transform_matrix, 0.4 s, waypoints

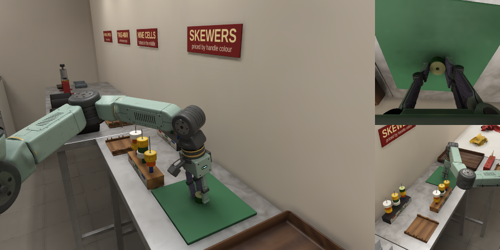R 726 -69 36, 18 1 -98, -3 100 0, 34. Camera 359 -573 489, 50 79 -35, 84 -54 0
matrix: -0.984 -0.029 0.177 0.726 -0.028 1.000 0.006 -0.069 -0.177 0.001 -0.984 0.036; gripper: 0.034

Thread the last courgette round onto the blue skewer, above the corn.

matrix: -0.984 -0.029 0.177 0.724 -0.029 1.000 0.007 -0.059 -0.177 0.002 -0.984 0.074; gripper: 0.032
